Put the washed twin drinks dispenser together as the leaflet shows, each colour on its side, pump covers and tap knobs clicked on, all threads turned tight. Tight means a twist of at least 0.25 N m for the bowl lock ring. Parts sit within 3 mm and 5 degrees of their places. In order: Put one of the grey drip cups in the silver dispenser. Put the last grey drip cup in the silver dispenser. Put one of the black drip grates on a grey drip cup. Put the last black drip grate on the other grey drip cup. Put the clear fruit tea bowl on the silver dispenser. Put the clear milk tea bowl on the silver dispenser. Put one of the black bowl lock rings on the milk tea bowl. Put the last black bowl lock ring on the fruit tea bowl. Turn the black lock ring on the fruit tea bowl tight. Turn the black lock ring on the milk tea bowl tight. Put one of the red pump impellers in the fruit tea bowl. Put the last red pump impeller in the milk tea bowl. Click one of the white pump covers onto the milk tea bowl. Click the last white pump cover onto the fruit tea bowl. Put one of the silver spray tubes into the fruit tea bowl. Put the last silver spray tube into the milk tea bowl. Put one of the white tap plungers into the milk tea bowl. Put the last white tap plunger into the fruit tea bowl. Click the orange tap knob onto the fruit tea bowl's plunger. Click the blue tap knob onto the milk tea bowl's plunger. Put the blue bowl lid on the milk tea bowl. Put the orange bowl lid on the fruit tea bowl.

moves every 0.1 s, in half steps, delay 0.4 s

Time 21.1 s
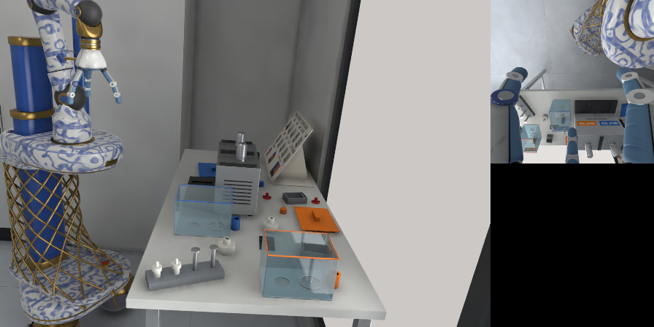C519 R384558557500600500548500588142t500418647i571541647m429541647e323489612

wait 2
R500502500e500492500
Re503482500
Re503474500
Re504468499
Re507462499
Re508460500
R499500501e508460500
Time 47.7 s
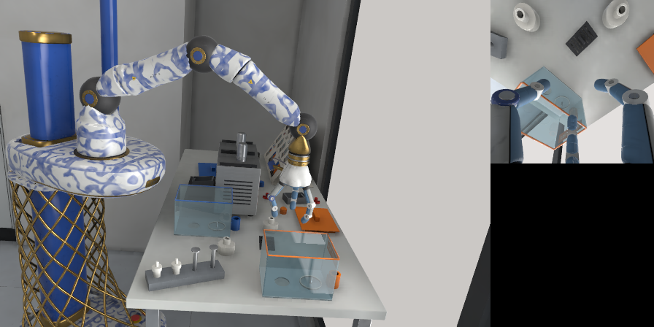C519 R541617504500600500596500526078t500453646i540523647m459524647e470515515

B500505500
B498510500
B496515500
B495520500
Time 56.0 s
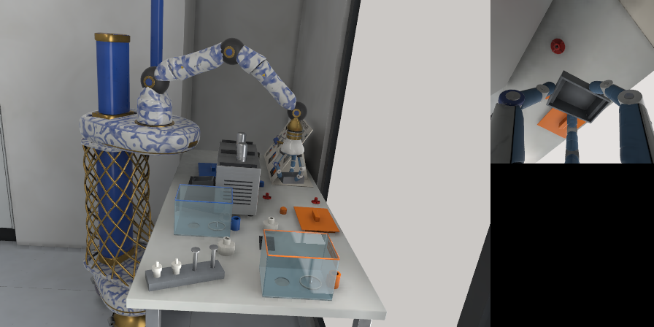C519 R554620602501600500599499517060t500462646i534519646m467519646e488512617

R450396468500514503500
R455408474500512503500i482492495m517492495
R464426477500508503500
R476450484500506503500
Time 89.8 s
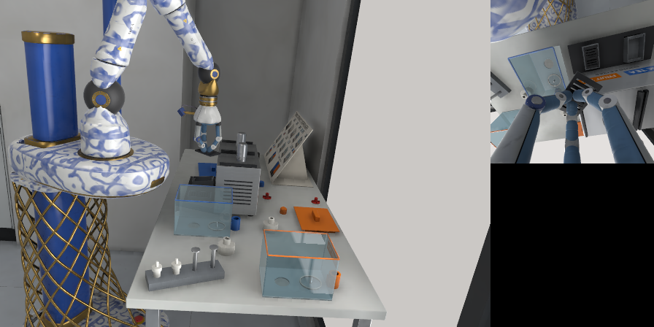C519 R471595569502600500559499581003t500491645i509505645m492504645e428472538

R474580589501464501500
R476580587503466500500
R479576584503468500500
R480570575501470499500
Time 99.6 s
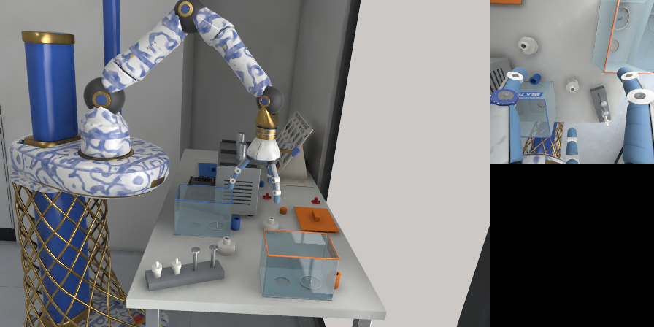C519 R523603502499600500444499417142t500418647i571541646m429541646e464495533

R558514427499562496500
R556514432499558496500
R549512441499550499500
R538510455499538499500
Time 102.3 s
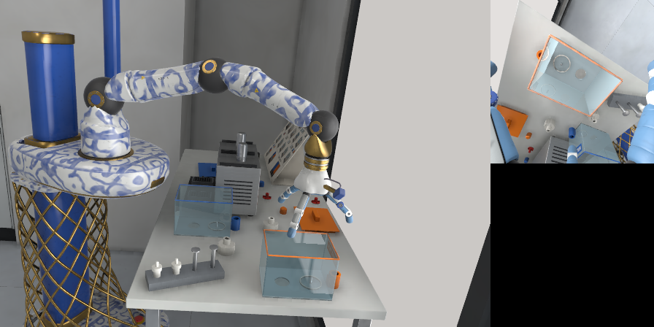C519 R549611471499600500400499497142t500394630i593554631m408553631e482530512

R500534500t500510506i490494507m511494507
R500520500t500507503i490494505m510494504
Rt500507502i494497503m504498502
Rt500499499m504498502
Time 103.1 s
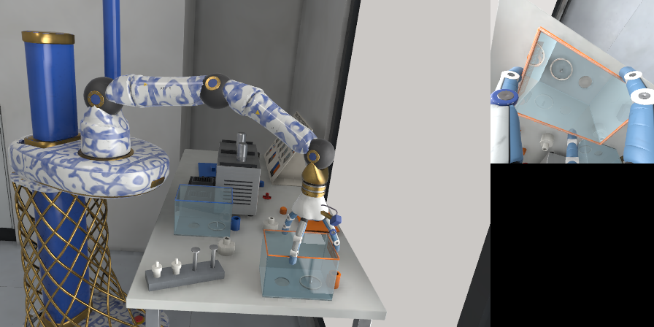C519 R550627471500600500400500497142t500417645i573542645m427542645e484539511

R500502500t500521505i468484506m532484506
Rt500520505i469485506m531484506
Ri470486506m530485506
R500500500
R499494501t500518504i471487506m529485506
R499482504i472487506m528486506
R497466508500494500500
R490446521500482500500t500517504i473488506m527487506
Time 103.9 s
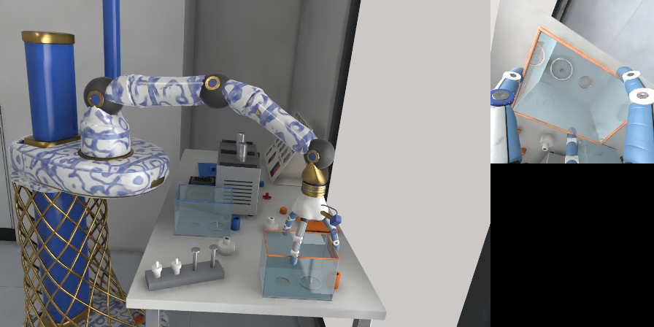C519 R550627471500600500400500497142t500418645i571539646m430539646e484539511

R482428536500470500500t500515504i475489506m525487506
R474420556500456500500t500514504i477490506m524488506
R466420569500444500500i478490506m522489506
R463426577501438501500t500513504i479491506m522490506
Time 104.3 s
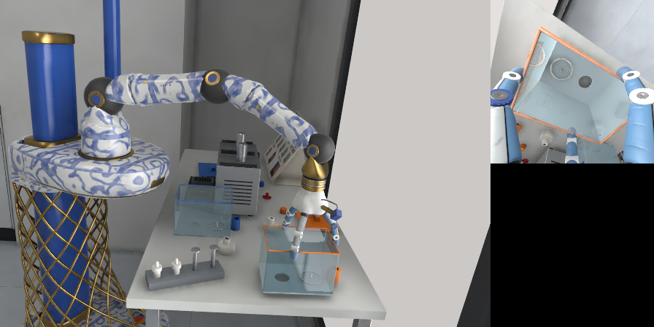C519 R549620474500600500400500491142t500418645i571540646m430539646e483532514

R462430581500434503500
R460432583500434503500t500514504i478490506m523489506e452426551
R460434583500436503500t500515504i476489506m524488506e450432546
R460434583501434501500t500516504i475489506m525487506
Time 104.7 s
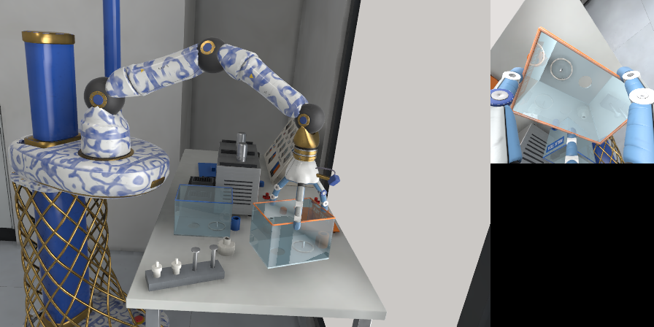C519 R542604488501600500411501454142t500418645i571540646m429540646e476511525

R460434583501434501500
R460436583500434503500
R462436584500434503500
R462438581501436501500
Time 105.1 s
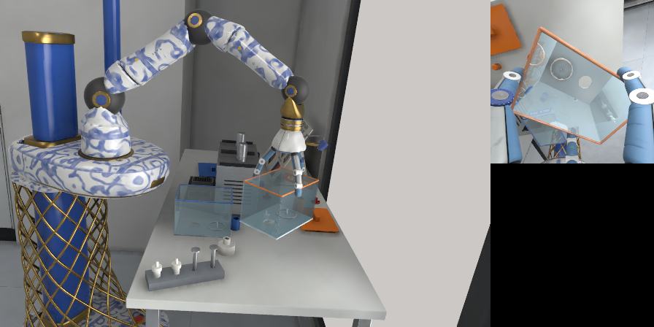C519 R534591506501600500444501417142t500418645i571540646m429540646e465495535

R460436583501434501500
R460438583500434503500
R460438583500434503500i477489506m525489506
R460440583501434501500
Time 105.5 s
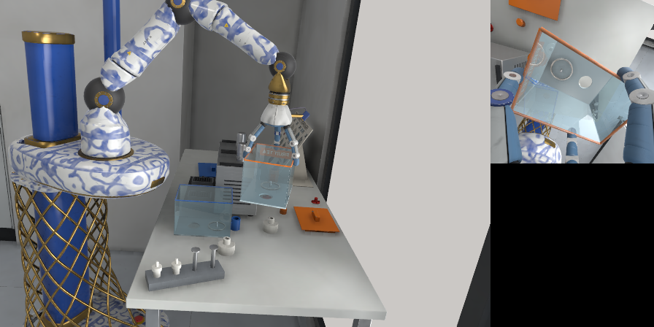C519 R525577524501600500491500400142t500418645i571540646m429540646e451484539

R460442583500434500500
R460450583500436500500
R460460583501436501500
R460472583501436501500
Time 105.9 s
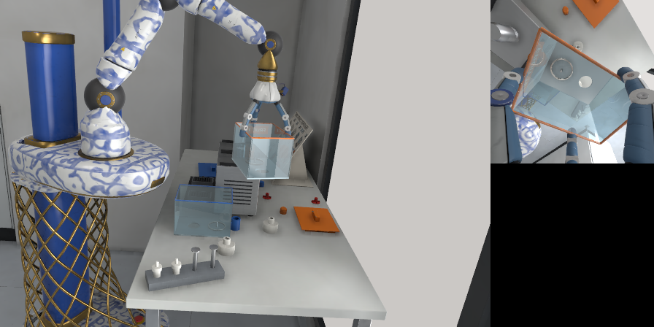C519 R516565541501600500540500408142t500419645i571540646m430540646e439477540

R460484583501434501500
R459496581501434501500
R460504580501438501500t500515504i477490506m523489506
R463508571501444501500
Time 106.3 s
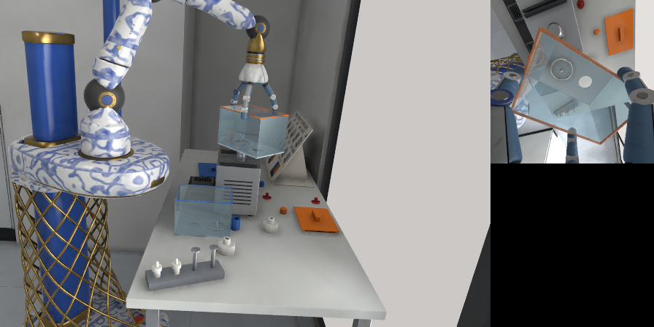C519 R507556559501600500578499438142t500419645i571540646m430540646e430473541

R469510563501450501500
R477508548500462500500
R484504532500476500500
R491502517501488501500
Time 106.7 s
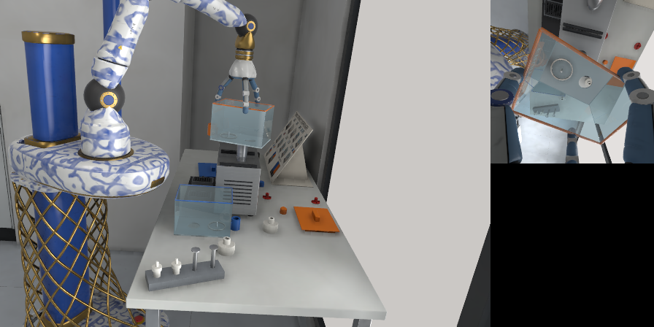C519 R499557576500600500598500481142t500419645i571540646m430540646e428473543

R496500507503494500500
R499498501
hold
hold
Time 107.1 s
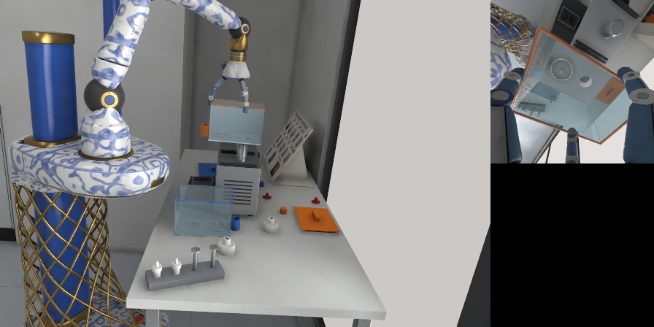C519 R495559584500600500600500502142t500419645i571540646m430540646e428473545

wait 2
R499502499
R500506497
R500512497
R500518497
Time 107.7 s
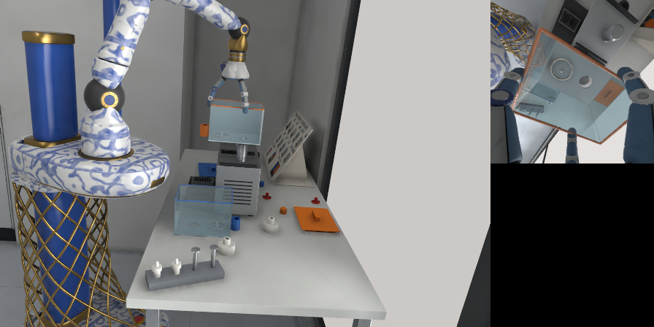C519 R495559585500600501600500503142t500419645i571540646m430540646e428473544

R499520499t500516505i477491506
R499524499
R499534499
R499542499t500518504i474488506m527487506
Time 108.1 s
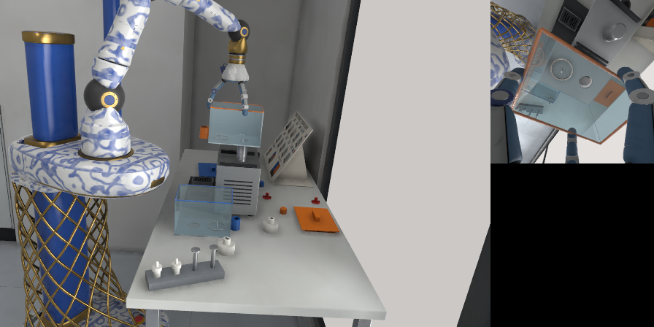C519 R495562584500600501600500503142t500419645i571540646m430540646e428473545

R499546499t500520504i471486506m531485506
R500544500499500499500i470486506m532485506
R500534500m531485506
R499522499t500519504i472487506m529486506
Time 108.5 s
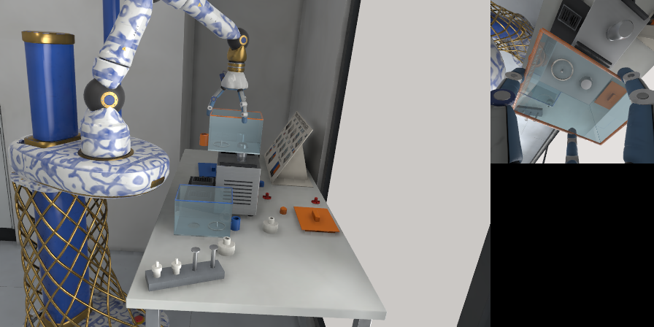C519 R494570584500600501600500503142t500419646i571541646m429541646e431474546

R499512499t500517504i474488506m528487506
R500506500t500516504i475489506m526488506
R500500500t500515504i476490506m525488506
Rt500514504i477490506m524489506
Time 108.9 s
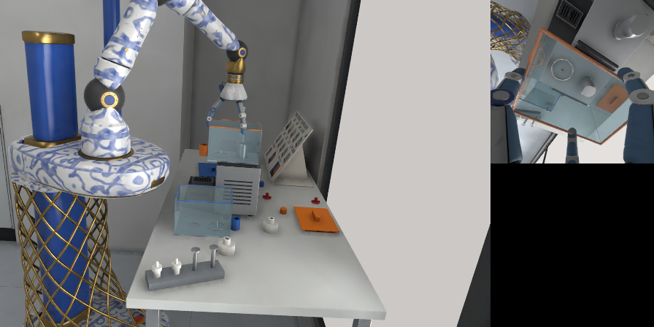C519 R494578584500600500600500503142t500420646i571541646m430541646e433476548

Rm523489506
Rm524489506
R500500500t500511503i482492505m518491505
Rt500504501i494498502m506497502
Rt500499500i501500500m500501500
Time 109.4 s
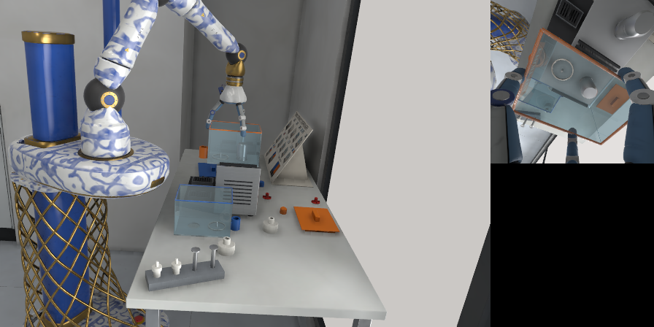C519 R494579584500600501600500503142t500419646i572542645m428541645e434476548

Rt500499500i501500500m499501500
Rt500498500i501501500m499501500
Rt500498500i501501500m499501500
Rt500495498i503502498m497502498
Rm496502497
Ri501501499m498501498
Rm499500500
R500498500m501500501
R500492500t500501500
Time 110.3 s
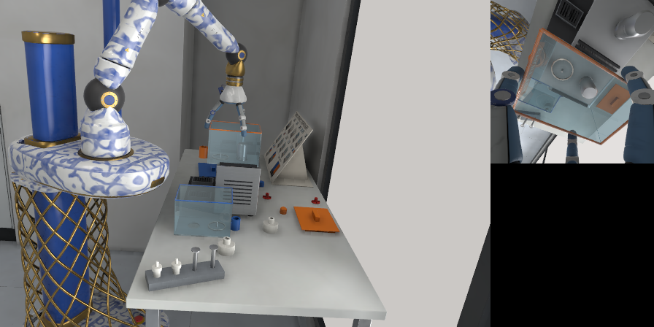C519 R494579584501600500600499503142t500413644i576544643m424544644e434476548

R500482500
R500466500
R499454499
R499460499
R500476500
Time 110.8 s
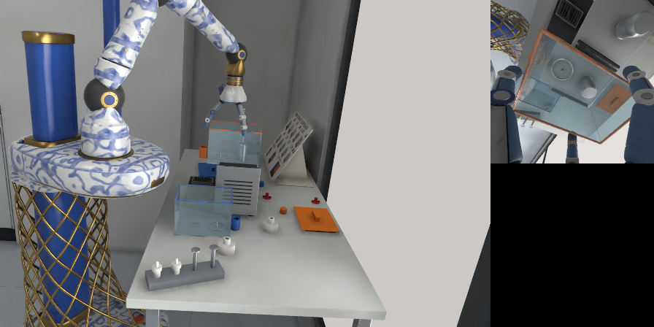C519 R495578584501600500600499503142t500412643i576544643m424544644e433475547

R501490501
hold
hold
hold
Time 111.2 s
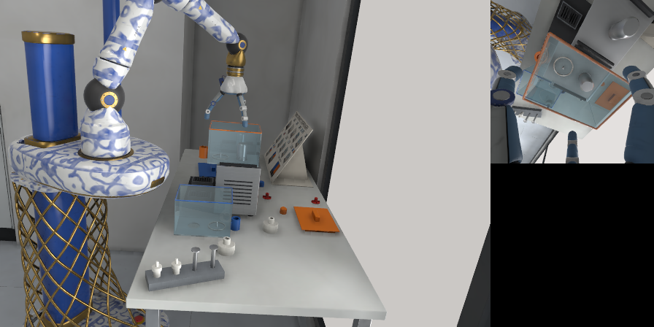C519 R494570584501600500600499503142t500413643i576544643m424544644e430474546

B498501500
B492504500
B485509500
B477513500
B471516500
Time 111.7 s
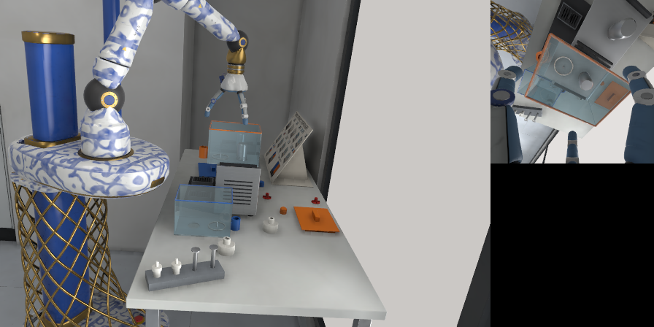C519 R494569584501600500600499503142t500413643i576544643m424544644e430474546

B467518500
B465520501
B464520501
B465519500
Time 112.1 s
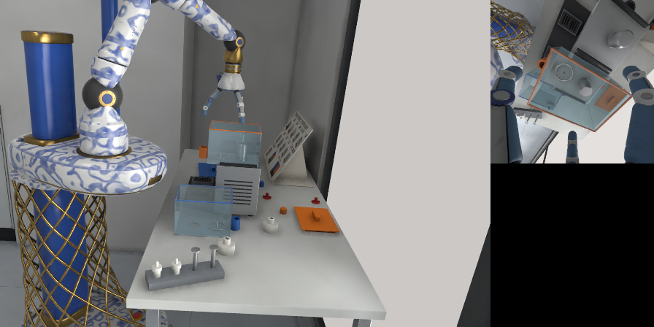C519 R490569591500600500600500503142t500413643i576544643m424544644e424474555

B469517500
B475514500
B482510500
B489506500
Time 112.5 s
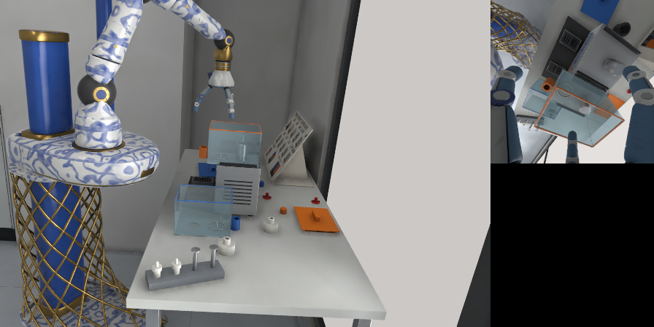C519 R480569607501600500600499503142t500413643i576544643m424544644e415474570

hold
B499503500
B499506500
B497511500
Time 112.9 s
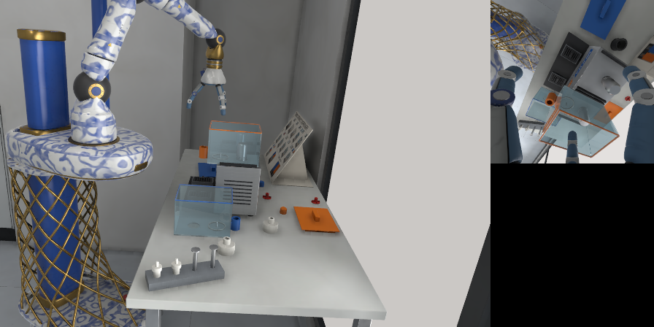C519 R474569616501600500600499503142t500413643i576544643m424544644e409474578

B495515500
B494518500
B493521500
B492525500
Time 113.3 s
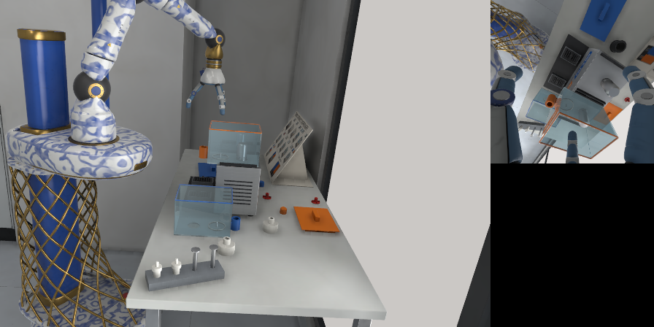C519 R474569618501600500600499503142t500413643i576544643m424544644e410474580

B491528500
R500500500 B490531500
B490533500
B489535501
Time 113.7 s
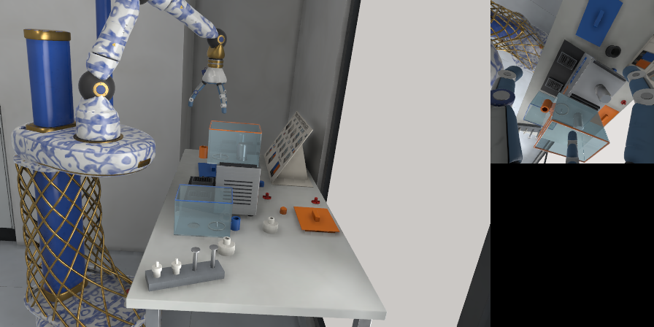C519 R475569627501600500600499503142t500413643i576544643m424544644e412474590

B488537501
B488539500
B488539500
B487541500
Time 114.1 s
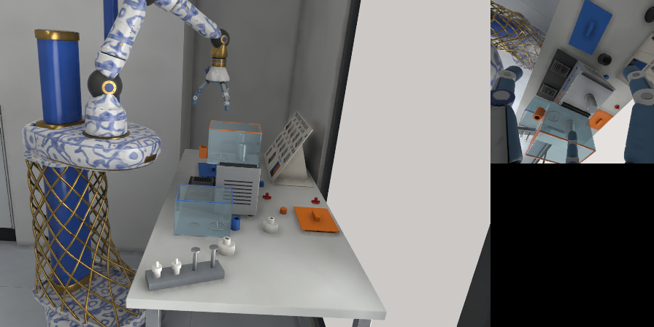C519 R478569641501600500600499503142t500413643i576544643m424544644e414474605

B487541500
B487540500
B487540500
B488539500
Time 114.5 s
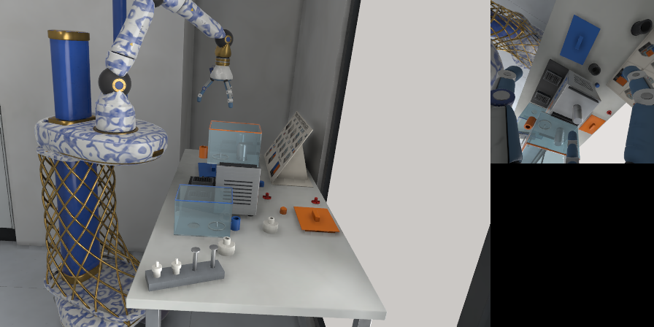C519 R481569658501600500600499503142t500413643i576544643m424544644e418474622

B488538500
B488536500
B489535500
B490532500
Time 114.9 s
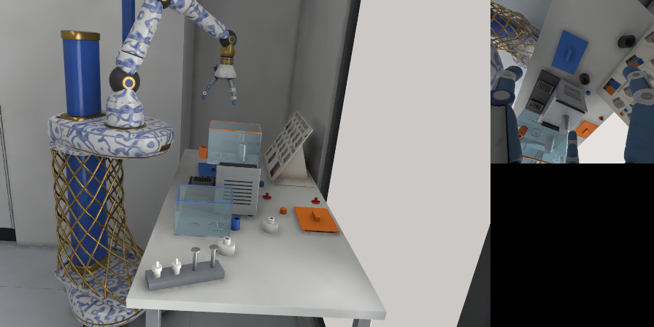C519 R484569677501600500600499503142t500413643i576544643m424544644e421474641

B491530500
B491527500
B492524500
B493521500
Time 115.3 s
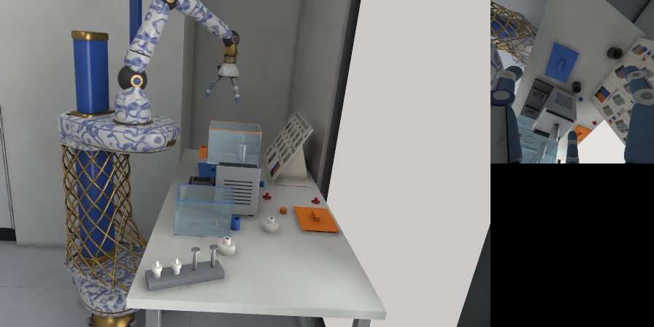C519 R487569693501600500600499503142t500413643i576544643m424544644e424474656

B495517500
B496513500
B497510500
B498506500
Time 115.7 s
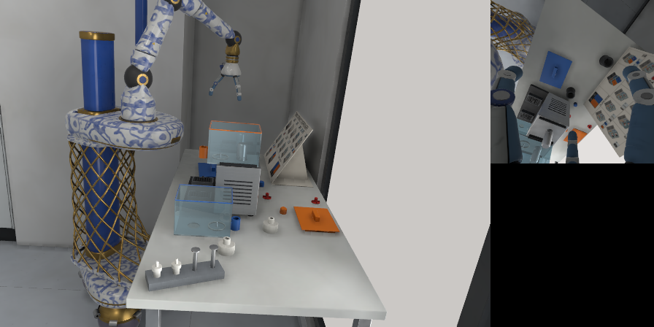C519 R489569705501600500600499503142t500413643i576544643m424544644e425474667

hold
hold
hold
hold
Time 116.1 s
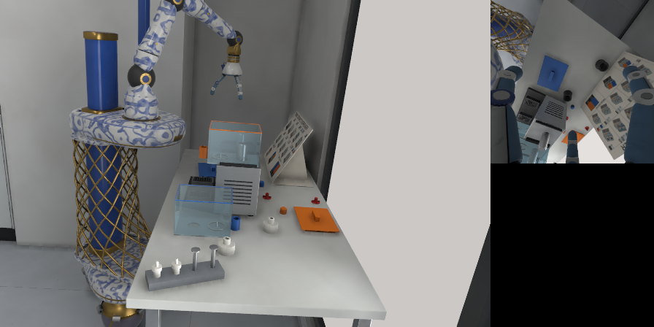C519 R490569710501600500600499503142t500413643i576544643m424544644e426474672

hold
hold
R499500493500504500500t500495497i503502498m496502497
R499500482500510500500t500490493i508504494m491504493
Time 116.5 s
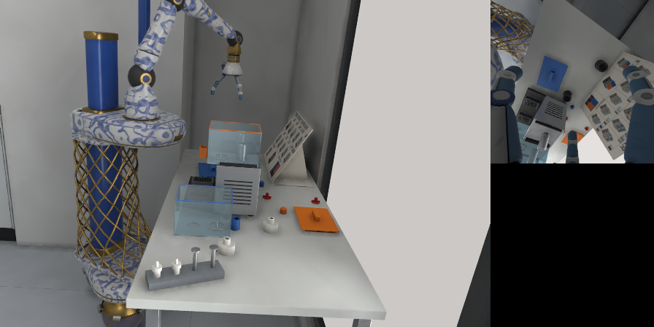C519 R490569710501600500600499503142t500413643i576544643m424544644e426474672

R498498458500522500500t500485489i513507490m487507489
R497498431500536500500t500483487i516509488m484509488
R495498408500550500500i512507490m488507490
R495498391500560500500i507504494
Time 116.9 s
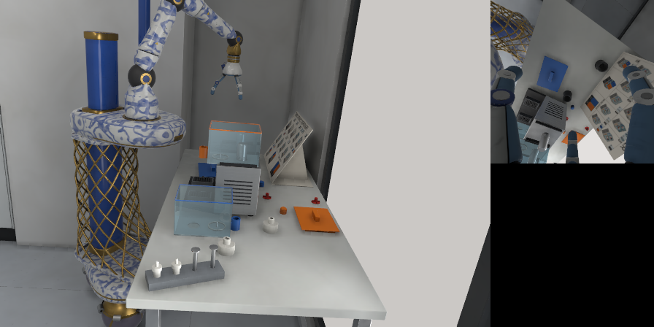C519 R490569709501600500600499501142t500410642i578545642m423545642e426474671

R492498382500564500500m497502498
R492498382499564501500
R495498383499562501500
R495500380499564501500
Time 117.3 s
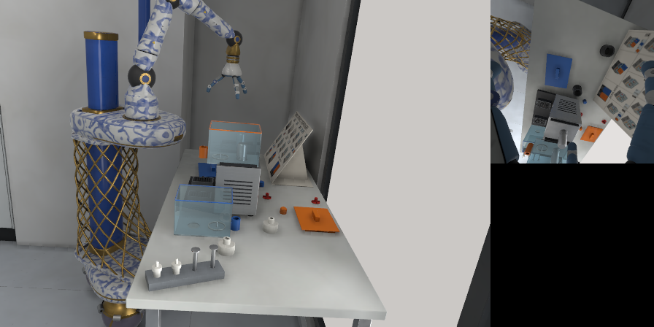C519 R490569693501600501596499471142t500392628i593554630m407553631e420471665

R494498378497564500500
R492498380497564500500
R494498378497564500500
R495498380499564501500
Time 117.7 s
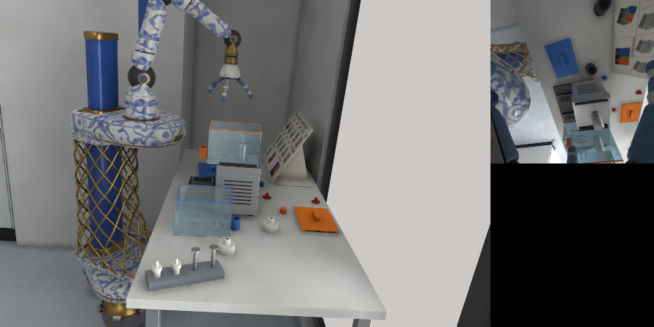C519 R489569667501600501571500429142t500391627i594554630m404556629e416469658

R495498380499564501500
R495498380497562500500
R494496378497564500500
R494496378497564500500
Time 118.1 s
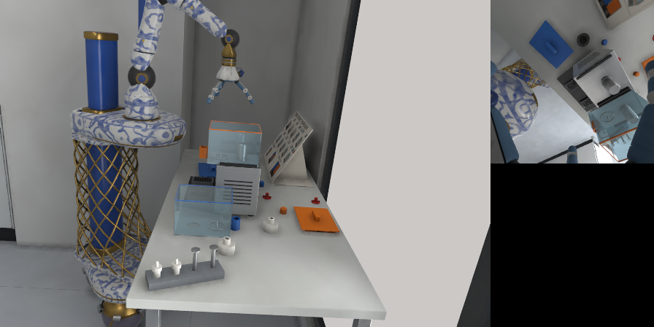C519 R487568641500600500529500404142t500391627i594554630m404555629e417469654

R494498378497564500500
R492498380497562500500e557522478
R494496378497564500500
R495494380497564500500
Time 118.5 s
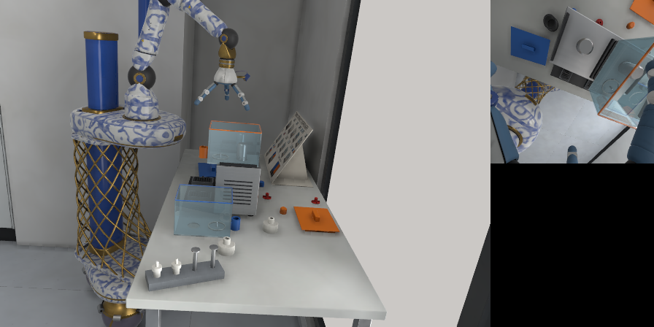C519 R486568614500600501481501402142t500391627i594554630m404555629e424471650

R494496381499562499500
R495500383499562499500
R495516388497558500500
R493536392497552500500
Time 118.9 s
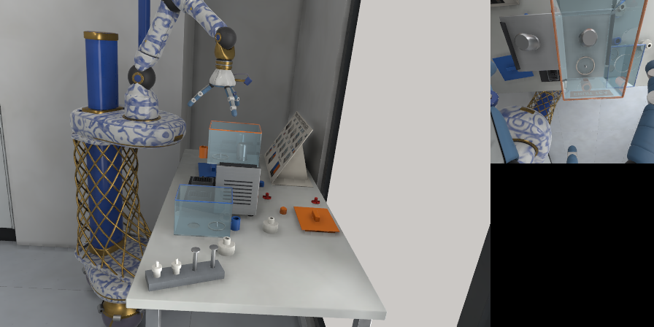C519 R485567588500600500437500422142t500391627i594554630m404555629e436477644

R493560404499544499500
R494582419499538499500
R497600436497530500500
R501606452497522500500
